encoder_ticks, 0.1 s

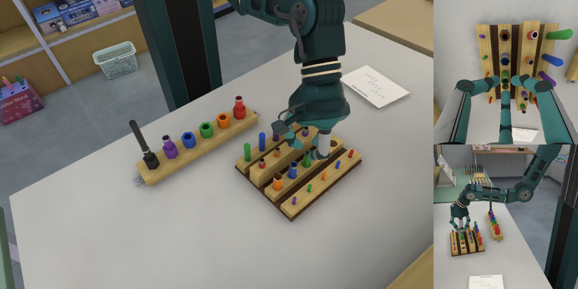R joints 8 18 81 -16 -62 -155, 539 -92 91, 0 0 -100, -87 50 0, 25, tips 0 -21 152, 18 10 152, -18 10 152. Torso joints 817. Camera 746 -411 546, -56 31 -77, 59 80 -11
2139,2251,2965,1867,1347,282,25,0,-21,152,18,10,152,-18,10,152,817

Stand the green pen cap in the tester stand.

2139,2250,2961,1865,1352,285,25,0,-21,152,18,11,152,-18,10,152,817
